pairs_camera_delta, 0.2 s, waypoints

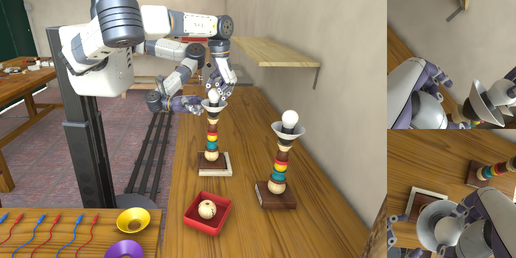R 75 -123 885, -47 69 54, 81 58 -4, 25, tips 15 20 124, 15 74 125, 6 45 63, -10 43 56, -22 42 50. L 36 -85 966, 60 36 -71, -80 26 -54, 40, tips 15 -9 124, 15 -85 125, 7 -43 74, -10 -40 66, -21 -39 59. Base. Camera 588, 1 -89 -45

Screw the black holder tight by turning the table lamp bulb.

R: position x=-2 y=+0 z=+0 rotation rx=-0.3 ry=+27.5 rz=+14.3 grip=-15 thumb thumb_x=+4 thumb_y=+15 thumb_z=-3 index index_x=+2 index_y=-15 index_z=-3 middle middle_x=+0 middle_y=+0 middle_z=+0 ring ring_x=+0 ring_y=+0 ring_z=+0 little little_x=+0 little_y=+0 little_z=+0 | L: position x=+0 y=+0 z=+0 grip=-1 thumb thumb_x=+0 thumb_y=+0 thumb_z=+0 index index_x=+0 index_y=+0 index_z=+0 middle middle_x=+0 middle_y=+0 middle_z=+0 ring ring_x=+0 ring_y=+0 ring_z=+0 little little_x=+0 little_y=+0 little_z=-1 | base forward=+0 left=+0 turn_left=+0.0
